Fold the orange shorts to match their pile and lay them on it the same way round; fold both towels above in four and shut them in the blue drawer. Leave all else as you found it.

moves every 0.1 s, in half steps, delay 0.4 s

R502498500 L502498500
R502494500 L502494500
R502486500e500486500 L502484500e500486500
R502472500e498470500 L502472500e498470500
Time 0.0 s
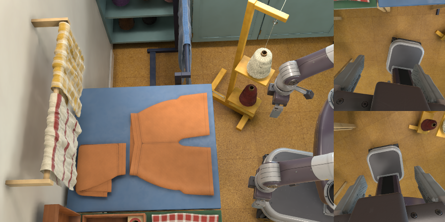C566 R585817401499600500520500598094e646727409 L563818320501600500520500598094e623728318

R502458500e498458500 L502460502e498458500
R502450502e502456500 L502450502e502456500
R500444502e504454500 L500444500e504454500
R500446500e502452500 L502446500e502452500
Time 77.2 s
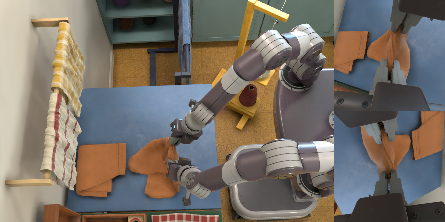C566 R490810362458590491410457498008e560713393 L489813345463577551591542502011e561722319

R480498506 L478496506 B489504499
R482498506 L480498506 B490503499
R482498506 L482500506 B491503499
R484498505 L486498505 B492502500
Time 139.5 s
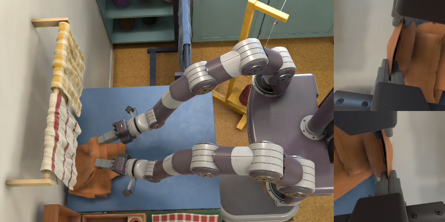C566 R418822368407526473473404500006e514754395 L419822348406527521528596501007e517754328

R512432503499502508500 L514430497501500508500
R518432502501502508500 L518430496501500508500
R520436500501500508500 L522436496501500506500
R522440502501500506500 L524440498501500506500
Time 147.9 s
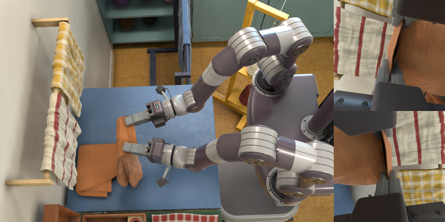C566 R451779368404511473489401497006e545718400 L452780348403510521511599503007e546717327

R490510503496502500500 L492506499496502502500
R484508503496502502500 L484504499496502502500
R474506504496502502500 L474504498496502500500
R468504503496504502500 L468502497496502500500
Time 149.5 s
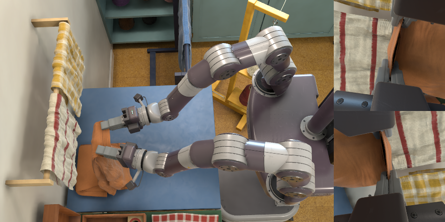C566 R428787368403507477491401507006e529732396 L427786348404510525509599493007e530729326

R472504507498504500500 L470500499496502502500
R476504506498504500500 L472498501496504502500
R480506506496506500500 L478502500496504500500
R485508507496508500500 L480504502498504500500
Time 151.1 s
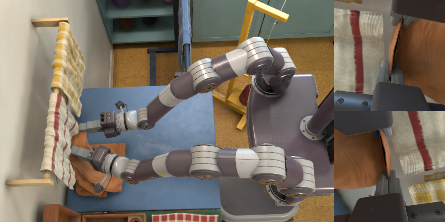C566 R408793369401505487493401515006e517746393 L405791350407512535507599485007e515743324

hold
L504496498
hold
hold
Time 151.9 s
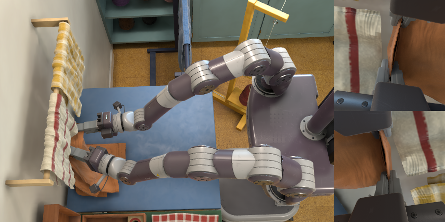C566 R405794369401506488493401515006e515748393 L402792350407512536507599485007e513746324

R496504504496504500500 L494496499496504500500
R488506505492508501500 L484498499492506501500
R482508504490508501500 L478500500490508501500
R482508504490508501500 L478500500490508501500
R484508503490510501500 L480498500490508501500
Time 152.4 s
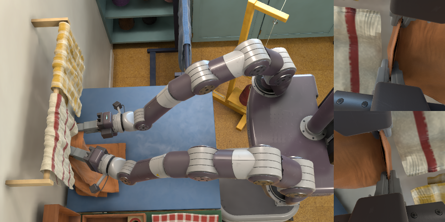C566 R405794370401506489493401515006e515748393 L402792350408512536507599485007e513746324

R488506505490510501500 L484496499492508501500
R494504505 L492496497494504501500
L498496496
hold
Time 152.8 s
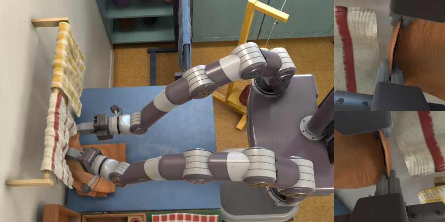C566 R401796370400504494494403522006e513753391 L397792350410515540506597478007e510750323

hold
hold
R502502504
hold
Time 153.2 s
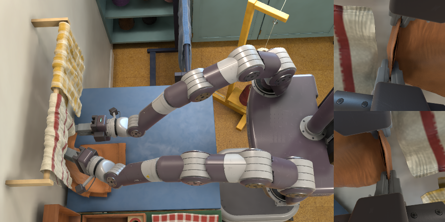C566 R399796369400504496495403526006e512755390 L394792350411516542505597474007e509752322

hold
hold
hold
R522496504504496500500 L526494496504496500500
R540492502508490499500 L548492494510490499500
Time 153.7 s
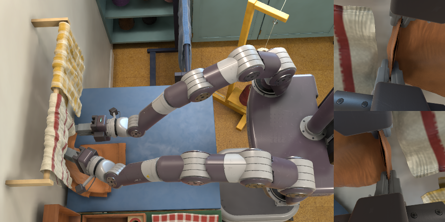C566 R399797369400504496495403526006e512755390 L395792350411516542505597474007e508752322

R549486504510488497500 L558488493510488501500
R549484504510488497500 L558488493510488499500
R546484502510488497500 L554488493510488499500
R546482502510488497500 L554488493510488499500
R549478504510490497500 L558484493510488497500
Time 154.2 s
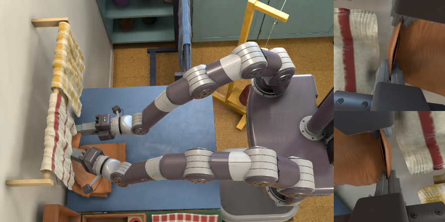C566 R404796369400505492494403522006e514752391 L401792350409515539507598479007e512748323

R553474503510492497500 L560478495510490497500
R555468503508492497500 L560472497508492497500
R552464501508492497500 L558468495508492497500
R552466501508494495500 L558468497508492497500
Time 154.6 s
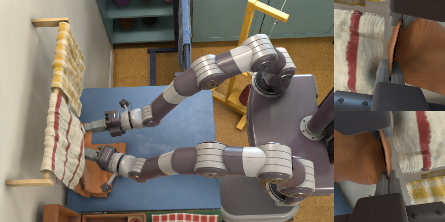C566 R414792369402508483490401513006e519742394 L412790349406513532509599487007e519739325

R556468503508494495500 L560470497508492495500
R558470503505494493500 L564472498505494493500
R561472505505496491500 L566474500505496491500
R563474504503496492500 L568476500503496492500
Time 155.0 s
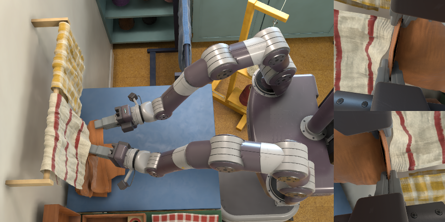C566 R425785369403511477488401507006e527732397 L424784348404513526512599494007e528730326

R565476504503496490500 L568478500503496492500
R563482504503498490500 L564482500503498490500
R561490505503498490500 L560490501503498490500e544466498
R556496503 L558496499503498492500
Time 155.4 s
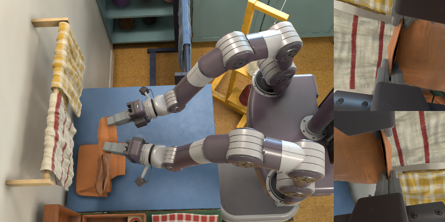C566 R438779369405516474483402502006e537721399 L438779348404517523517598498007e539720327

R553502503502500496500 L556500499
R555506503502500496500 L554504501500500496500
R555504505501500494500 L554504501500500496500
R553506505 L554506501500500496500
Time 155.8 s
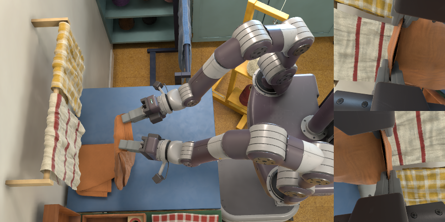C566 R451776370407523472476403500006e548713402 L451776349405523521524597500007e550712326

R551508503500502496500 L552508499502500496500
R544510502500502496500 L544508500502500496500
R536510503502500496500 L536510499500500496500
R526510504502500496500e512496503 L528510499500500496500e459462516
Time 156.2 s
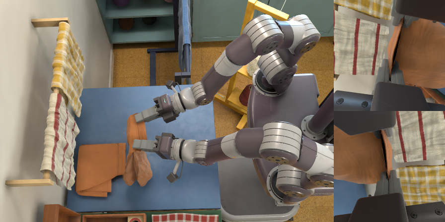C566 R461777370408526472473404499006e555709403 L462777349406526521527596501007e558709326

R516512503500500496500e506498501 L518512500500500496500e451464516
R504518504 L504518500e467490509
R496520502500502498500 L496518498500502500500e476508504
R492520501 L490518497500502500500
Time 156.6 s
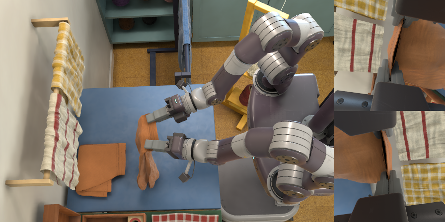C566 R470779370408528473471404499006e560708404 L471779349406528521529596501007e563707325

R486522501498502500500 L486522497
R480526502498502500500 L480524498498502500500
R478528502 L478526498
R474530500498504500500 L474526496498502500500
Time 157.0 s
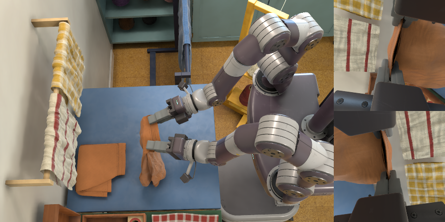C566 R470782370408530473469405500006e559708404 L471783350407530522531595500007e554703328

R472530501 L470528497498502500500
R468532501498504500500 L466530497498504500500
R464532501 L462530497
R460532502500504498500 L459530496500502500500
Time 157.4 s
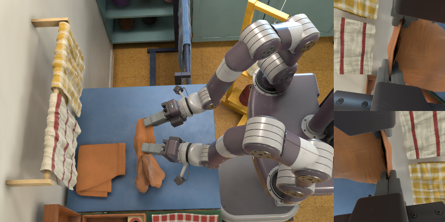C566 R465788370408529474469405501006e553712401 L466788349407530522531595499007e548707329

R460532502498504498500 L458528498498504500500
R460532502 L458528498
R458530502 L458530498
R458530504500502500500 L458530498
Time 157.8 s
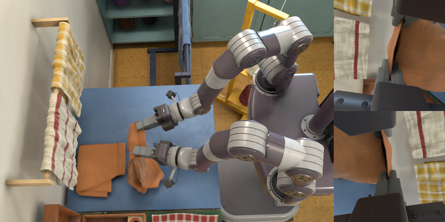C566 R458795370408529475469405503006e545718398 L457795349408530524531595497007e539714329

R456530504498504500500 L456528498498502500500
R456526502 L455522496
R458520502498502500500 L457516496498502500500
R462512503 L460510498
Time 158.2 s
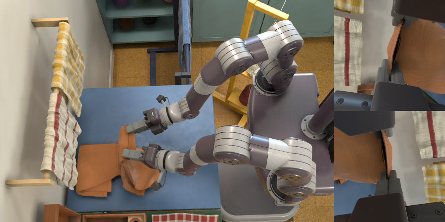C566 R448802369407529476469405504006e537725396 L447801349408531525530595496007e531721329

R462506503498502500500 L462504497498502500500
R462504503 L464500497
R464504503498502500500 L464500497
R466502503 L464500497498500498500
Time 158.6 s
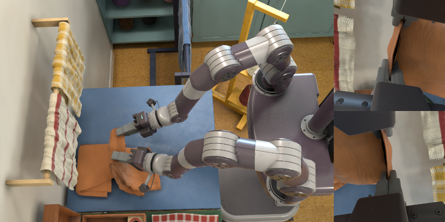C566 R438807369407529477469405506006e529733395 L437806349409531526530595494007e524727328

R468500503498504500500 L468498497498502500500
R482500504 L482498498
L496498496500500500500
L504496498
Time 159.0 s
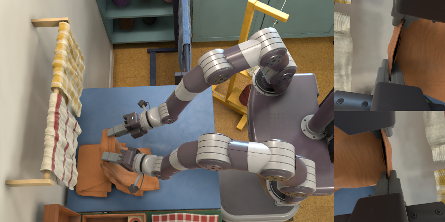C566 R430808369407528478470405508006e525737395 L428807349409531527530595493007e520731328

hold
hold
hold
R486500503 L488498497
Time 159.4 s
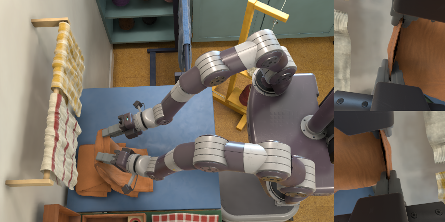C566 R426808369406528478470405509006e523739395 L425807348409532527531595492007e518733327

R474500502 L474496498
R468500503 L468496497498502500500
R466498503 L466494497
R468498503498502500500 L468496497
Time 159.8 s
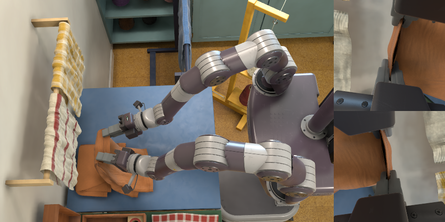C566 R426808369406528478470405509006e523739395 L424807349409532527531595492007e518733327

R470498503 L470494497
R468496503 L470494497
R468498503500502498500 L468494497498502500500
R468498503 L467496495
